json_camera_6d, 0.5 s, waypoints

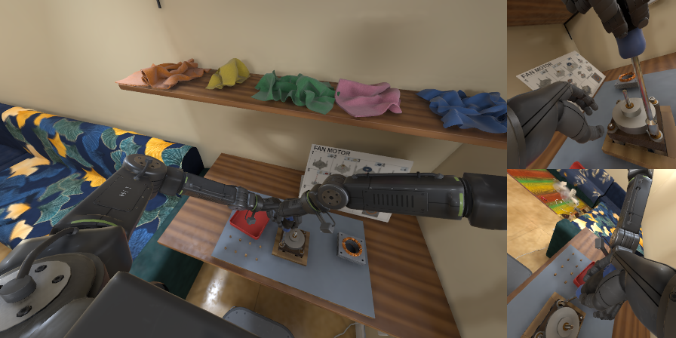R 107 179 537, 3 77 64, -95 -18 26, 20, tips 12 22 105, 20 53 106, 6 56 105, -8 36 46, -18 35 43. L 107 194 671, 42 75 51, -87 50 -2, 26, tips 12 -20 104, 20 -59 106, 5 -58 105, -8 -34 55, -18 -33 50. Base. Camera 752, 0 -70 -71
{"right": {"position": [0.107, 0.179, 0.537], "rotation": [-0.313, 0.619, -0.720, -0.949, -0.176, 0.261], "gripper": 0.020, "thumb": [0.012, 0.022, 0.105], "index": [0.020, 0.053, 0.106], "middle": [0.006, 0.056, 0.105], "ring": [-0.008, 0.036, 0.046], "little": [-0.018, 0.035, 0.043]}, "left": {"position": [0.107, 0.194, 0.671], "rotation": [0.270, 0.431, -0.861, -0.867, 0.497, -0.023], "gripper": 0.026, "thumb": [0.012, -0.020, 0.104], "index": [0.020, -0.059, 0.106], "middle": [0.005, -0.058, 0.105], "ring": [-0.008, -0.034, 0.055], "little": [-0.018, -0.033, 0.050]}, "base": [0.000, 0.000, 0.000]}

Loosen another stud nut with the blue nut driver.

{"right": {"position": [0.110, 0.179, 0.536], "rotation": [0.459, 0.572, -0.680, -0.884, 0.370, -0.286], "gripper": 0.005, "thumb": [0.012, 0.032, 0.102], "index": [0.020, 0.051, 0.105], "middle": [0.005, 0.050, 0.103], "ring": [-0.009, 0.035, 0.047], "little": [-0.018, 0.035, 0.043]}, "left": {"position": [0.107, 0.194, 0.672], "rotation": [0.270, 0.431, -0.861, -0.867, 0.497, -0.023], "gripper": 0.026, "thumb": [0.012, -0.020, 0.104], "index": [0.020, -0.059, 0.105], "middle": [0.005, -0.059, 0.105], "ring": [-0.008, -0.034, 0.056], "little": [-0.018, -0.033, 0.049]}, "base": [0.000, 0.000, 0.000]}
